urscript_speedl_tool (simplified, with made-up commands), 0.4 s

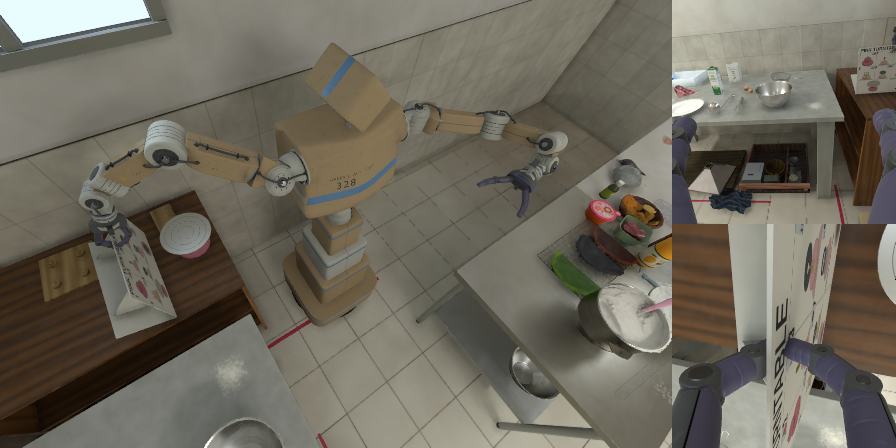R -648 928 457, -22 96 -15, 80 27 53, 0, tips 0 -8 145, 0 7 145. L 577 736 569, -79 7 -61, -61 5 79, 126, tips 0 75 146, 0 -74 147. Base. Camera 1235, 6 85 52, 100 -7 0

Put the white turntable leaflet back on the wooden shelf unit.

right: speedl(in_tool([0.086, -0.005, 0.002, 0.01, 0.01, 0.01]), a=5)
right: rq_move(255)
right: set_thumb([0.000, 0.000, 0.000])
right: set_index([0.000, 0.000, 0.000])
left: speedl(in_tool([0.000, 0.000, 0.000, 0.00, 0.00, 0.00]), a=5)
left: rq_move(0)
left: set_thumb([0.000, 0.000, 0.000])
left: set_index([0.000, 0.000, 0.000])
set_base([0.000, 0.000, 0.000])
